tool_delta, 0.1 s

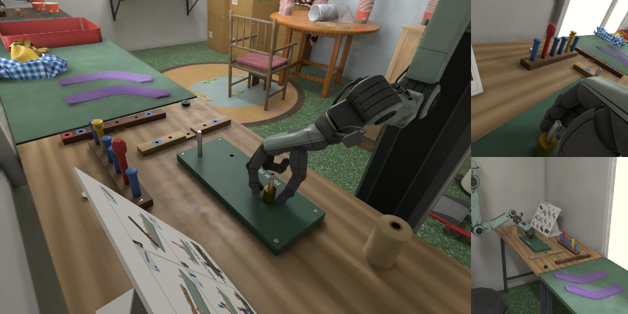R 96 398 427, -17 95 -25, -89 -4 45, 36, tips 20 29 148, 31 83 150, 8 84 150, -14 48 79. Base. Camera 448, 3 59 81, 100 -5 0

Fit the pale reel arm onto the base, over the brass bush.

R497505476500500500514t500492500i500509500m500508500r500500500
